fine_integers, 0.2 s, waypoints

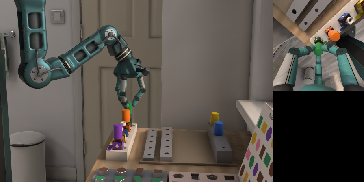R 347 143 111, 0 0 -100, -96 -28 0, 20, tips 0 -19 152, 16 9 152, -15 9 152. Base. Camera 471 -1232 422, -7 98 -19, 100 7 0
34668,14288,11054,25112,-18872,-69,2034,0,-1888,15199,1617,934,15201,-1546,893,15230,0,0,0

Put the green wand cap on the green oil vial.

34610,14291,10085,25120,-18877,-61,537,0,-857,14729,371,136,14561,-173,137,14478,-22,0,-3
